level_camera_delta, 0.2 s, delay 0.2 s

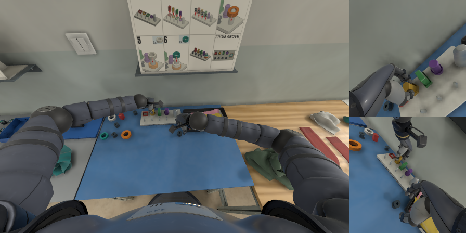R 38 560 354, 0 100 0, -37 0 93, 48, tips 15 15 124, 24 78 126, 6 78 125, -10 40 66, -21 39 60. L -155 603 524, -1 100 3, -7 3 -100, 16, tips 15 -30 124, 24 -60 125, 6 -63 125, -10 -43 56, -22 -42 51. Base. Head 0 52. Camera 657, 0 79 62, 100 0 0

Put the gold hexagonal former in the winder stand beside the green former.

R500500500t500500500i500500500m500500500r500500500l500500500 L500507501500500500485t500486496i499504499m500511496r500500500l500500500 B500500500 E500500
